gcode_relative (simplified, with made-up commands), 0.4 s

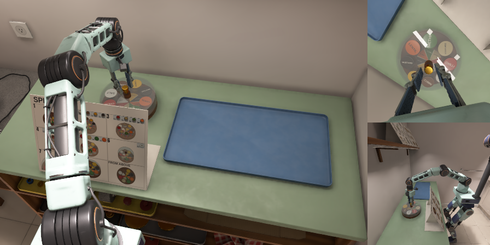R 677 161 124, 2 1 -100, -82 57 -1, 40. Base. Camera -153 -319 1043, 59 18 -79, 22 -97 -6

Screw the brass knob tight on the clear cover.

G91 G1 X0.5 Y0.2 Z-0.3 A-1.1 B1.0 C42.3 S39.7
